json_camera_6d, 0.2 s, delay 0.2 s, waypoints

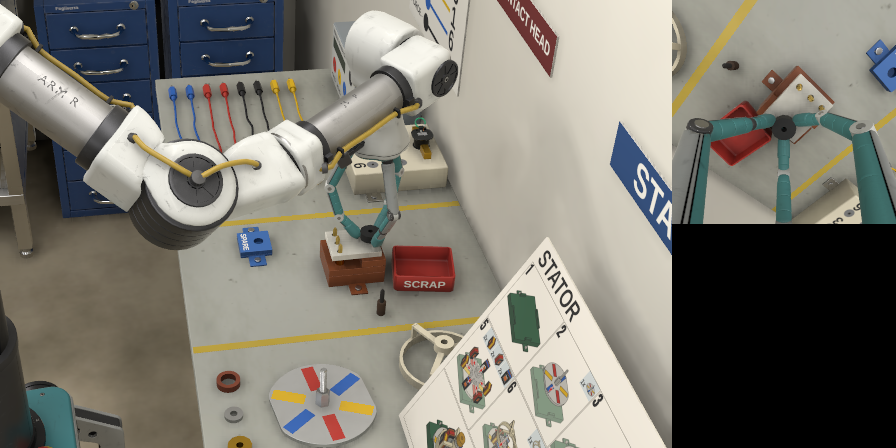R 48 12 1566, -4 79 61, -41 -57 72, 23, tips 0 -18 198, 15 9 199, -16 9 199. Base. Camera 1018, 4 -80 -60
{"arm": {"position": [0.048, 0.012, 1.566], "rotation": [-0.913, 0.221, -0.342, -0.405, -0.569, 0.716], "gripper": 0.023, "thumb": [0.000, -0.018, 0.198], "index": [0.015, 0.009, 0.199], "middle": [-0.016, 0.009, 0.199]}, "base": [0.000, 0.000, 0.000]}

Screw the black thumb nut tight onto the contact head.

{"arm": {"position": [0.048, 0.011, 1.566], "rotation": [-0.976, -0.159, 0.152, 0.217, -0.588, 0.779], "gripper": 0.008, "thumb": [0.000, -0.015, 0.197], "index": [0.011, 0.007, 0.198], "middle": [-0.012, 0.007, 0.198]}, "base": [0.000, 0.000, 0.000]}
